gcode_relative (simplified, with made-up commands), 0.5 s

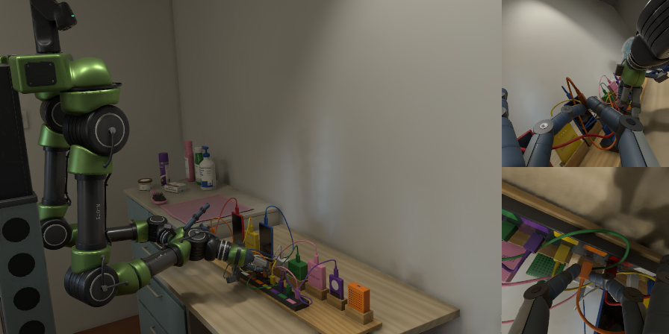R 541 -176 61, 75 4 -65, -37 85 -37, 53, tips 0 -14 146, 12 102 130, -12 10 142. L 450 11 153, 62 -73 30, -46 -64 -61, 48, tips 0 10 146, 12 -103 128, -12 -6 144. Base. Camera -201 -1519 748, 46 86 -23, 88 -48 -5

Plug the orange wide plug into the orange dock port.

T1 G91 G1 X0.9 Y0.5 Z-4.9 A0.0 B0.0 C-1.2 S38.5
T2 G91 G1 X0.0 Y0.0 Z0.0 A0.0 B0.0 C0.0 S32.1
